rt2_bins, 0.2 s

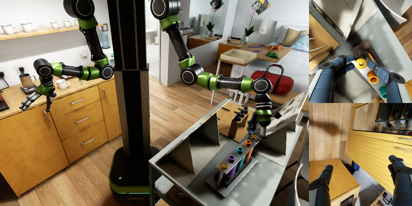R 302 -481 198, 45 -45 -77, 74 -29 61, 126, tips 0 -75 146, 12 74 147, -12 74 147. L 487 636 157, -1 0 -100, 100 -1 -1, 28, tips 0 23 145, 12 -21 146, -12 -21 146. Base. Camera 1130 156 744, -85 1 -53, 1 100 0

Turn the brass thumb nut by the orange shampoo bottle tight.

0 128 128 128 128 128 128 0 128 128 128 128 128 128 128 128 128 128 128 128 128 127 187 200 128 130 129 128 130 129 128 131 129 128 128 128
